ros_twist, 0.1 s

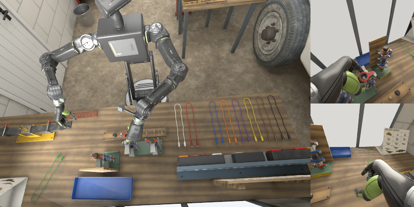R 515 -381 208, 26 36 -90, 82 -58 1, 27, tips 15 17 124, 15 76 125, 6 44 74, -10 40 66, -21 39 60. L 648 7 277, -7 -46 -89, -99 16 -1, 14, tips 15 -26 124, 16 -66 125, 6 -45 63, -10 -43 56, -22 -42 50. Base. Camera 871 242 1167, -41 -7 -91, 6 99 -11

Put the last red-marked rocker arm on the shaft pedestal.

right_twist: {linear: {x: 0.005, y: -0.007, z: -0.005}, angular: {x: 0.00, y: 0.00, z: 0.00}}
right_gripper: {position: 0.028}
right_thumb: {thumb_x: 0.000, thumb_y: 0.000, thumb_z: 0.000}
right_index: {index_x: 0.000, index_y: 0.000, index_z: 0.000}
right_middle: {middle_x: 0.000, middle_y: 0.000, middle_z: 0.000}
right_ring: {ring_x: 0.000, ring_y: 0.000, ring_z: 0.000}
right_little: {little_x: 0.000, little_y: 0.000, little_z: 0.000}
left_twist: {linear: {x: 0.070, y: -0.049, z: -0.019}, angular: {x: -0.04, y: -0.02, z: 0.17}}
left_gripper: {position: 0.000}
left_thumb: {thumb_x: 0.000, thumb_y: 0.000, thumb_z: 0.000}
left_index: {index_x: 0.000, index_y: 0.000, index_z: 0.000}
left_middle: {middle_x: 0.000, middle_y: 0.000, middle_z: 0.000}
left_ring: {ring_x: 0.000, ring_y: 0.000, ring_z: 0.000}
left_little: {little_x: 0.000, little_y: 0.000, little_z: 0.000}
cmd_vel: {linear: {x: 0.000, y: 0.000}, angular: {z: 0.00}}
